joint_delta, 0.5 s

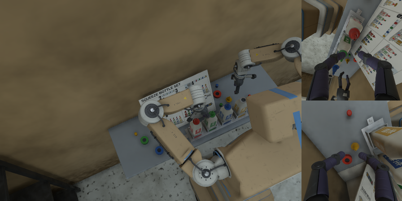R joints 97 11 -122 82 -60 11 11, 423 -172 918, -1 0 -100, -87 50 1, 31, tips 0 -24 146, 0 24 147. L joints 109 23 -101 123 -69 6 42, 325 117 1047, 8 -17 -98, 86 51 -2, 28, tips 0 22 146, 0 -22 146. Torso joints 582. Base. Camera -113 416 2286, 45 -7 -89, -40 -91 -13

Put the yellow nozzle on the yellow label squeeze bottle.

R411436475407548466493501t500500500i500500500 L605653369511480590328501t500500500i500500500 B500500500
